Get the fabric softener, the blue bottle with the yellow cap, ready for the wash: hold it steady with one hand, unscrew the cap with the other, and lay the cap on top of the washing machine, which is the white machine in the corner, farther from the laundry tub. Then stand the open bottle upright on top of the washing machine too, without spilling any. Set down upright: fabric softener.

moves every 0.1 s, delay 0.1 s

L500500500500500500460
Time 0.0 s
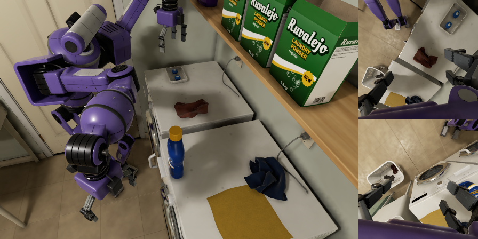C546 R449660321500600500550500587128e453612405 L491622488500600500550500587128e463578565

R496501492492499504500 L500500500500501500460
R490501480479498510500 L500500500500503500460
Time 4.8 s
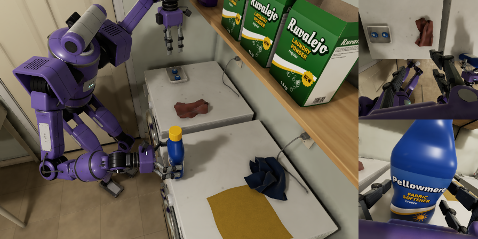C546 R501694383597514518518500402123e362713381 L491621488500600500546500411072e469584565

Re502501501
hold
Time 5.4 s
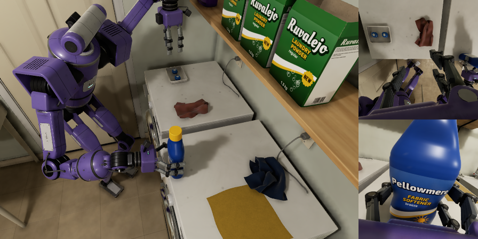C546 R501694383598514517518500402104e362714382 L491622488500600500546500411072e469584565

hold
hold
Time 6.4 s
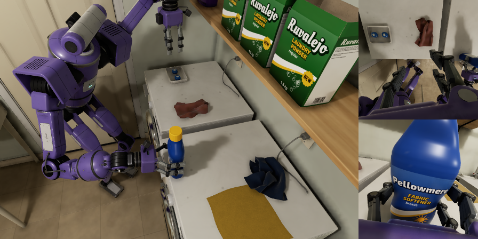C546 R501694383598514517517500402102e362714382 L491622488500600500546500411072e469584565

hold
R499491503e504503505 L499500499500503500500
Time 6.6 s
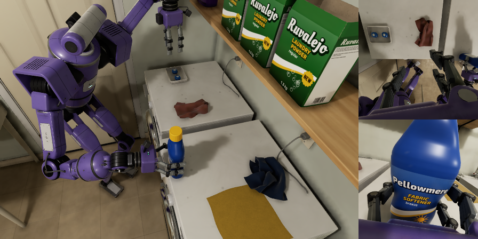C546 R501694383597514517518500402102e362714382 L491622487500600500546500411072e469584565

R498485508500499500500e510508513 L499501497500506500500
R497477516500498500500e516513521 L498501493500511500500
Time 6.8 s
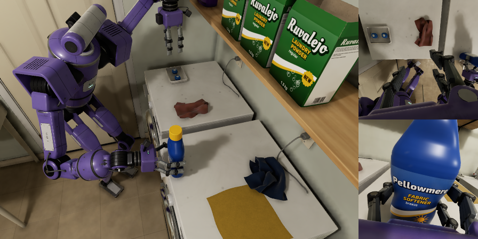C546 R501692383597514518518500402103e363715383 L491622487500600500543501410072e469584565

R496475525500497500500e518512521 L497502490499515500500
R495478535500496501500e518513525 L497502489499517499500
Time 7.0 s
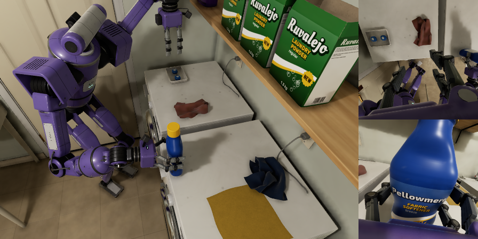C546 R500686389597513520520500402107e368719390 L490622484500600500531500405072e470583563

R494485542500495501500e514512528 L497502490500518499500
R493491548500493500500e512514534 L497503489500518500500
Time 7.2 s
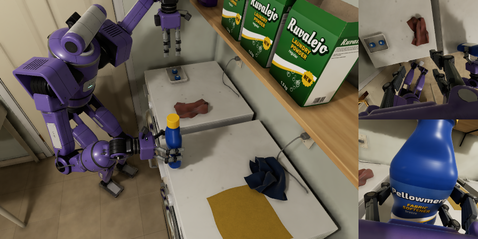C546 R499683398596514524524500403107e371722397 L490623482500600500518500402072e470582561

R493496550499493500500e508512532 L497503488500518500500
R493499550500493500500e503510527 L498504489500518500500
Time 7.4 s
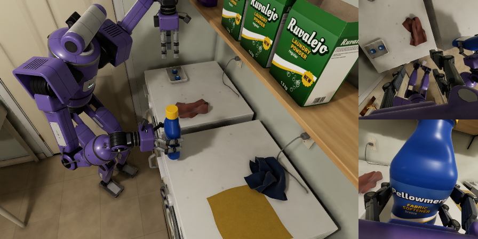C546 R498682407595514528528500404107e372723401 L489623480500600500507500400072e470581560

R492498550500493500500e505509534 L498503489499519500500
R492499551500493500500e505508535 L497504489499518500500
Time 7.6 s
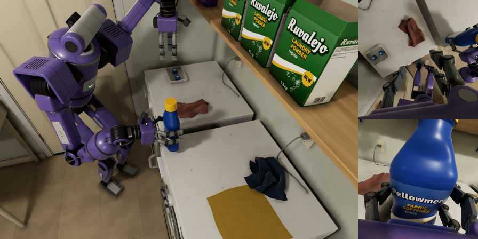C546 R496682420593514533534500406107e374727412 L489624477500600500489500401072e471580557

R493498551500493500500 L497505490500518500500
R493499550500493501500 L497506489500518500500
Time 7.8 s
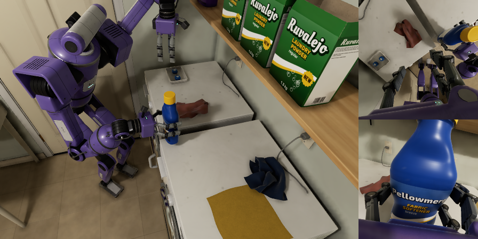C546 R495682429592514537537499407105e374727416 L489625475500600500479500402072e471580556

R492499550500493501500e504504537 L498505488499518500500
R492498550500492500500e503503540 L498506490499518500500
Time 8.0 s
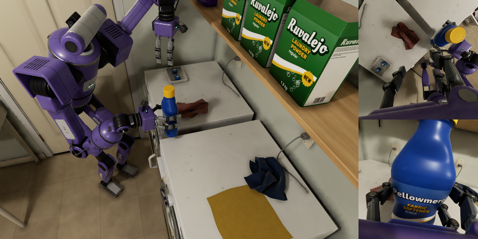C546 R493682440590514541541500409104e374728421 L488626472500600500465500406072e472579554

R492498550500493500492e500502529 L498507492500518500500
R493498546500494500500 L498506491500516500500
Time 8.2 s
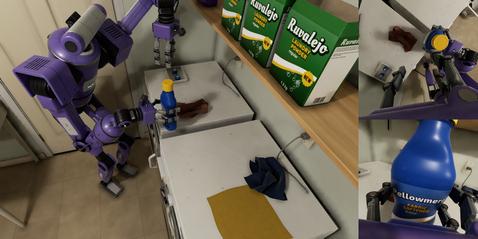C546 R491682454587514547547499412104e374729434 L488628470500600500449500414072e473579552

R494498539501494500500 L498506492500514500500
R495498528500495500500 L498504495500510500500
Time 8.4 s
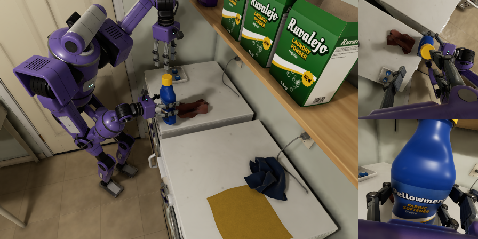C546 R490682461586514549550500413104e374729436 L487629468500600500442500419072e473579551

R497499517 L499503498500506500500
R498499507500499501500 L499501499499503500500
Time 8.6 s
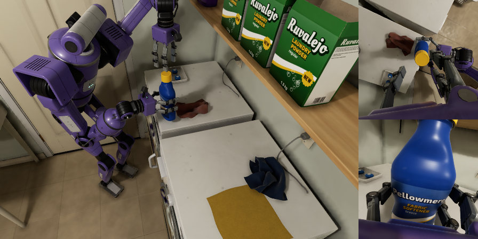C546 R489682467584514552552499415104e374729440 L487630467500600500436500424072e474579550

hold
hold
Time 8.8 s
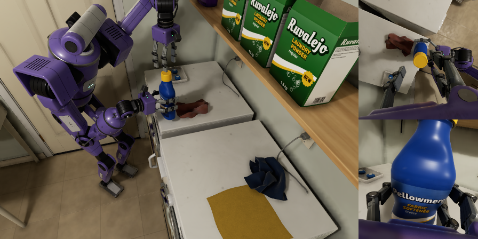C546 R489682468584514552553500415103e374729440 L487630467500600500435500424072e474579550

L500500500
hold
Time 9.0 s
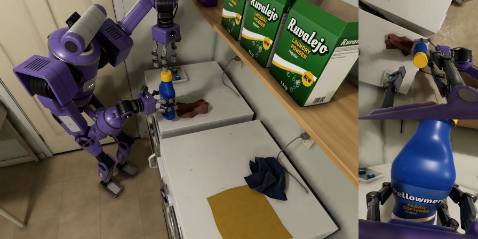C546 R489682468584514552553500415103e374729440 L487630467500600499435499424072e474579550

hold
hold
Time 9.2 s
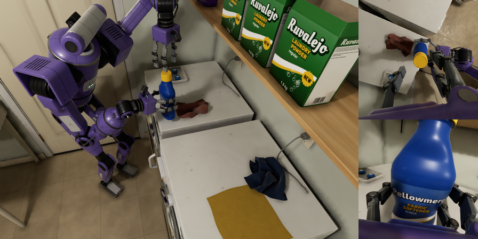C546 R489682468584514552553500415103e374729440 L487630467500600499435499424072e474579550

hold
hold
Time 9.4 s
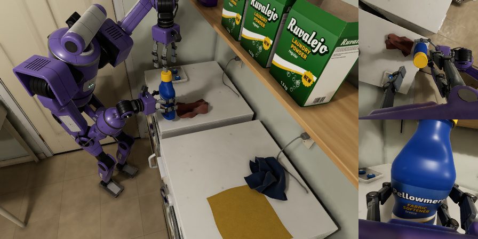C546 R489682468584514552553500415103e374729440 L487630467500600499435499424072e474579550

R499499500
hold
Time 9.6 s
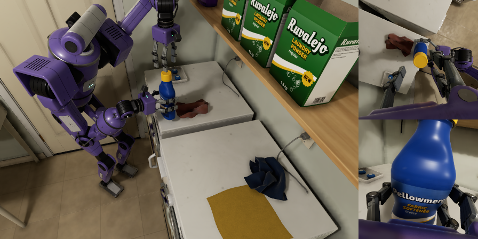C546 R489682468584514552553500415103e374729440 L487630467500600499435499424072e474579550

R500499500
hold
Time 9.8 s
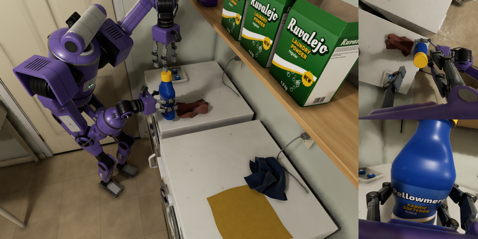C546 R489682468584514552553500415103e374729440 L487630467500600499435499424072e474579550

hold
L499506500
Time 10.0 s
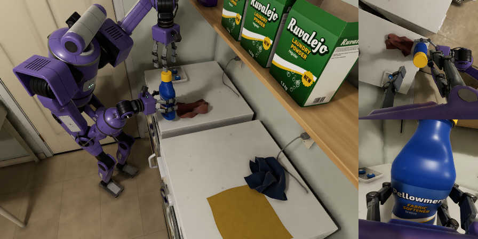C546 R489682467584514552553500415103e374729440 L487630467500600499435499424072e474579550

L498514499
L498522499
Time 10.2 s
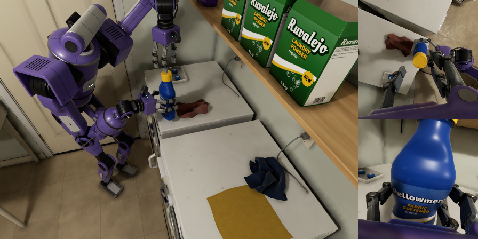C546 R489682467584514552553500415103e374729440 L487633467500600500435500424072e474580550

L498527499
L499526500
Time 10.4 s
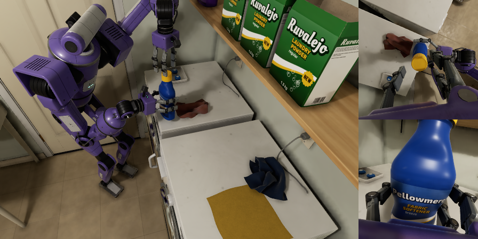C546 R489682467584514552553500415103e374729440 L487638467500600500435500424072e475580550

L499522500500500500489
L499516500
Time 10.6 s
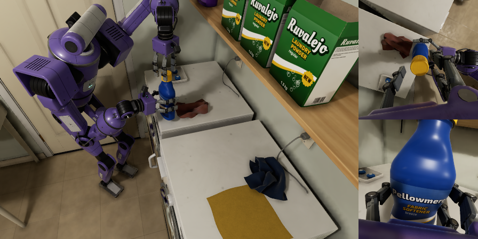C546 R489682467584514552553500415103e374729440 L486643467500600500435500424072e476581551

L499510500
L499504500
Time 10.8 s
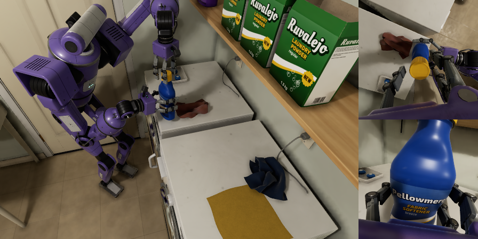C546 R489682467584514552553500415103e374729440 L486647467500600500435500424072e476582550

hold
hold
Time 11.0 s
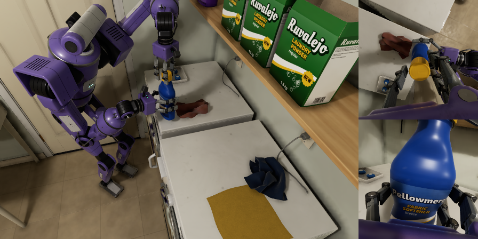C546 R489682468584514552553500415103e374729440 L486647467500600500435500424061e476582551

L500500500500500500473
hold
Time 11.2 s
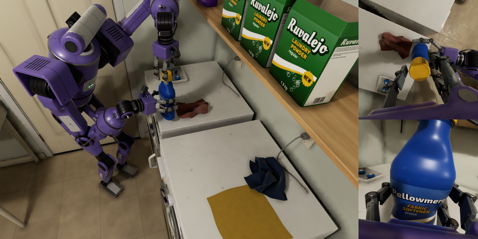C546 R489682467584514552553500415103e374729440 L486647467500600500435500424059e476582551

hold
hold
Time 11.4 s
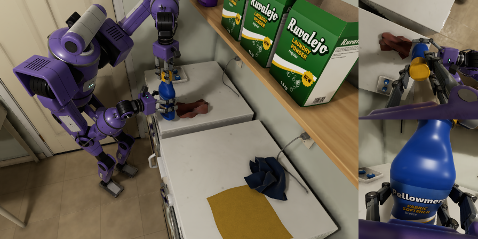C546 R489682468584514552553500415103e374729440 L486648467500600500435499424042e476582551

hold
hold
